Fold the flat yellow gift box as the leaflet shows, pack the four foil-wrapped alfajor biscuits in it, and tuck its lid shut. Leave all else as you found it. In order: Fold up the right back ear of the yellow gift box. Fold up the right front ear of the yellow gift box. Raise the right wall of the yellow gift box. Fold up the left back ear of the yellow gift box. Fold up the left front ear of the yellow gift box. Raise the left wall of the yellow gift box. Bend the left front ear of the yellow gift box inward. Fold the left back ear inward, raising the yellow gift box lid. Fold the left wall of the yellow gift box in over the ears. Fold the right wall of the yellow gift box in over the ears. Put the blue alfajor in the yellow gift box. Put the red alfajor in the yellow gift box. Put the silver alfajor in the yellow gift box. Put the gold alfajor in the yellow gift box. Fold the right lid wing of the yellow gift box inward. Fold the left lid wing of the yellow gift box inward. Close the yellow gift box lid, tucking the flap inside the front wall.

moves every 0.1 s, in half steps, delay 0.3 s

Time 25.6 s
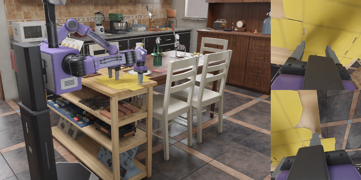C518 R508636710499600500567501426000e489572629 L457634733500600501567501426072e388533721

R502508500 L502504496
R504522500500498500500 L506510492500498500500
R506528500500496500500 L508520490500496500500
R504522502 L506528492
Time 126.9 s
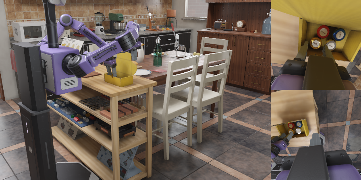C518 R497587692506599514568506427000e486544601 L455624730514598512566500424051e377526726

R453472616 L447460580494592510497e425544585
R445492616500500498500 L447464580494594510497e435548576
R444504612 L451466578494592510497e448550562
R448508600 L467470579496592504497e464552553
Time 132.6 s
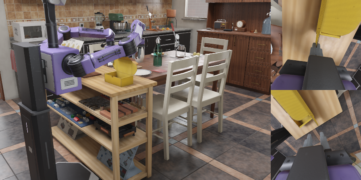C518 R502591704491599511590503543029e490558618 L454607760513598484427498432002e365549753

hold
hold
hold
hold
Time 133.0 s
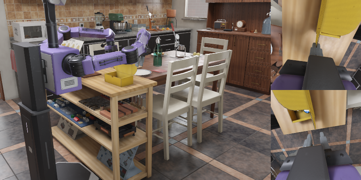C518 R505603705485598513575503566029e491566618 L454607760513598484427498432002e365549753

R488508512500500500497
R477514525500500500494
R473518531
R477516529500500500494
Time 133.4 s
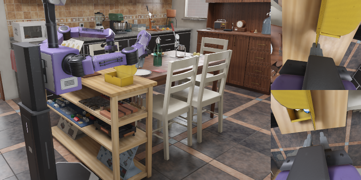C518 R505604705484598514573502568029e492567619 L454607760513598484427498432002e365549753

R485510517
R492506508502500500494
hold
R498500500500500500496
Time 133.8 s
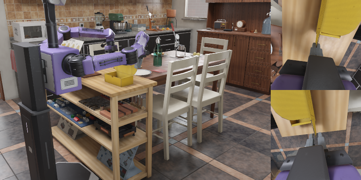C518 R501607709484598514573502568017e491568622 L454607760513598484427498432002e365549753

hold
R500498500500500500497
hold
hold
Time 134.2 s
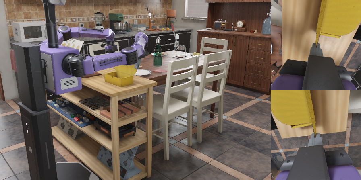C518 R500607710484598514573502568005e491568622 L454607760513598484427498432002e365549753

Le500512506
Le497528514
R500500500500500500504 Le497540518
Le497542518
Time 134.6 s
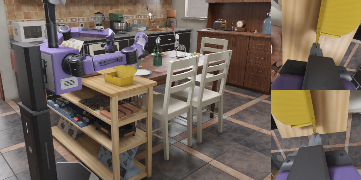C518 R500607710484598514573502568002e491568622 L454607760513598484427498432002e365549753

R494500498502510498500 L496500496500488498500e487530518
R488500492502526496500 L490500490502472496500
R480500487504546494500e510496456 L485500481504452494500
R473500483506560494500e510492446 L481500475504438492500
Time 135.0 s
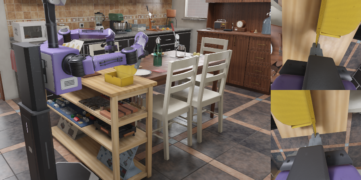C518 R500607710484598514573502568002e491568622 L454607760512598484427498432002e365554755

R469502483508570494500e508488444 L481502469504430492500
R465502485510576494500e506484450 L483502467504426490500
R462504489510578496500e502480458 L485504463504422488500
R460504490512580496500e499478470 L487504461502422488500
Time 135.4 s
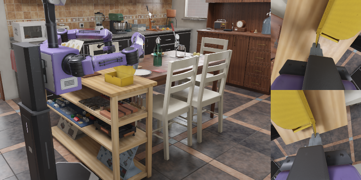C518 R498607708492598520588498547002e492567616 L452607757519598491447502415002e359553757

R460506494512580496500e497476480 L489506462500422488500
R460506498514578499500e496476488 L493506462501422486500
R462506503514578499500e494474502 L497508462501422486500e505454474
R464506507516578501500e492470512 L501508462499422484500e515452469
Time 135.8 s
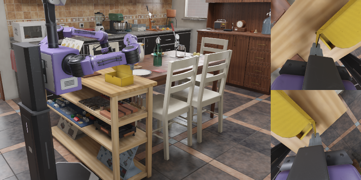C518 R492608706505596527600493505002e493564609 L450608752527596504489507401002e352548756

R466508509516578501500e489468520 L505508464499424484500e525454465
R467508513518574501500e489468528 L509508466497426484500e532454459
R471506515518570501500e487470532 L511506470497430484500e536456457
R475506517518564501500e485472535 L513506474497434484500e536460455
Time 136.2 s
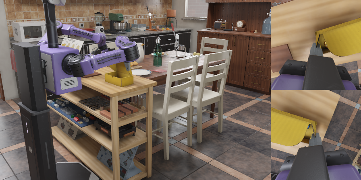C518 R486609706519594529592494460002e492560608 L449609746531594517533506406002e352540752

R478512509520548495500e489480522 L507512478505452478500
R482520501527528483500e496490502 L499520482515472473500
R484528491531512471500e505506486 L491528486525490467500
R484532487533502465500 L485534485531498463500
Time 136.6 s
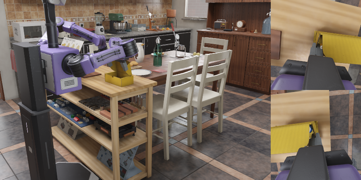C518 R481610709532590529567500425002e489554614 L451610741531590530570500428002e358531744

R486536487533500463500 L486536487533500463500
R488536490533500463500 L486536489533500463500e531496481
R490526494525500473500 L492528492525500471500e528510495
R492516496515500485500 Le520514505
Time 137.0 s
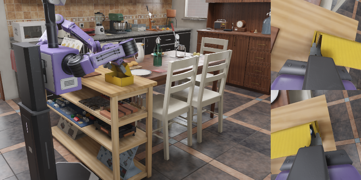C518 R479614708546579541563503423002e490554612 L450614739544579543573497431002e359527740

R496506500506500494500
R498502500
hold
hold
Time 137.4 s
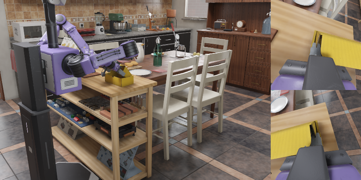C518 R477618707557564551564504423002e491557612 L449618737555564553572496431002e363527738

R502500498500500500512
R500500492500502500513
R477500469
R456496446496498500500e501492478
R471482427484480503500
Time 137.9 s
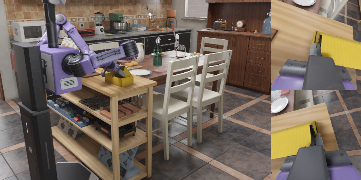C518 R477619706557564551564505423015e491557612 L449618737555564553572496431002e363528738

R505464420468460507505
R530450437454442508500
R536444459448430510507
R530440489443424512500e490492448
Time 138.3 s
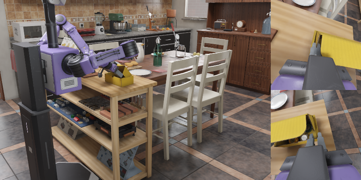C518 R473617698555567551567502426020e491556608 L449618737555564553572496430002e363528738

R524440509443422514506e496488494
R519438519443422516500e499480534
R515442523443422516508e500474562
R511446526445420518500e497472586
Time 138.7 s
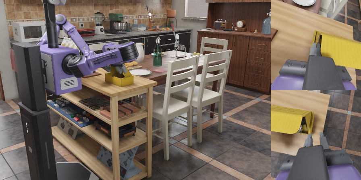C518 R479607692530585543592487463033e490555589 L449618737555564553572496431002e363528738

R503452534447420520510e492472608
R488466548451422528500e487482630
R472482563453424534511
R457500576456426542500
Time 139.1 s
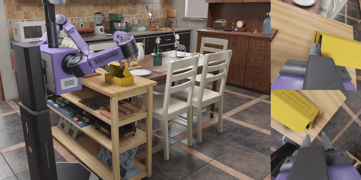C518 R481598696506597521599491510051e490551601 L449618737555564553572496431002e363528738

R445510586458430544507
R436522592464440541500
R430530589471452533500
R441542572481468521500e427550621
